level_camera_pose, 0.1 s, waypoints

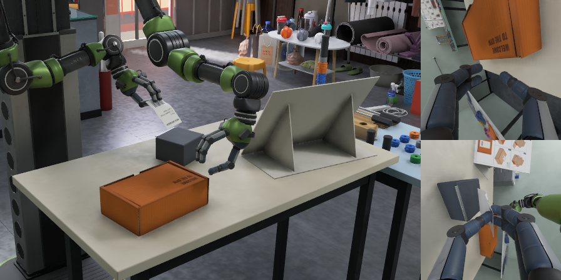R -161 581 1735, 79 34 -50, 29 -94 -18, 0, tips 0 -4 143, 12 7 146, -12 6 146. L 13 618 1339, -67 60 -45, 61 78 14, 30, tips 0 24 145, 12 -23 147, -12 -23 147. Base. Camera 1555, 1 38 92, 100 -3 0
R460645684579534450529406482000t500500500i500500500m500500500 L503654585433560455561578514030t500500500i500500500m500500500 B500500500

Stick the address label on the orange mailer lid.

R456643677579534450529406482000t500518489i500482491m500482491 Lt500500499
